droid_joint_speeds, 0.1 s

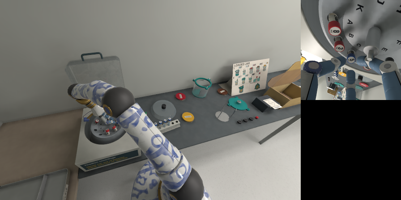R joints -32 48 8 68 -22 91 56, 486 223 179, -17 -48 -86, 97 -23 -6, 23, tips 0 -19 146, 18 11 146, -17 10 146. Torso joints 583. Base. Camera 18 129 770, 68 -20 -71, -28 -96 0

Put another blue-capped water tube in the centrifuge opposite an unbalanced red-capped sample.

[0.16, -0.42, 0.05, 0.11, 0.17, -0.02, -0.10, 0.81, 0.000, -0.018, -0.001, 0.011, 0.005, -0.005, -0.017, 0.010, 0.000, 0.000, 0.000, 0.000, 0.00]
